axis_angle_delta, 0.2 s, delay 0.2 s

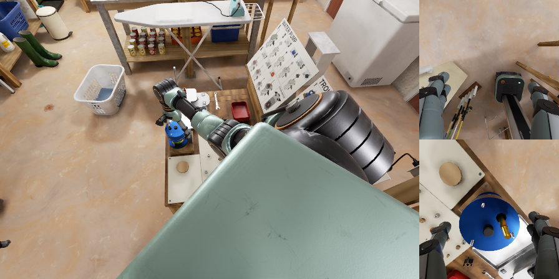R 559 -359 950, 0 0 -100, 99 11 0, 126, tips 0 -74 145, 12 73 147, -12 73 147. L 552 337 1086, 0 0 -100, 0 -100 0, 126, tips 0 75 145, 12 -74 147, -12 -74 147. Base. Head -50 57. Camera 100 -54 1674, 35 -42 -84, -76 -64 0

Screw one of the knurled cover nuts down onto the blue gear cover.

right position: 0.0 0.0 2.3; gripper: 10.6; thumb: 0.0 1.3 0.0; index: 0.0 -1.3 0.0; middle: 0.0 -1.2 0.0
left position: 0.0 0.0 0.0
base: 0.0 0.0 0.0
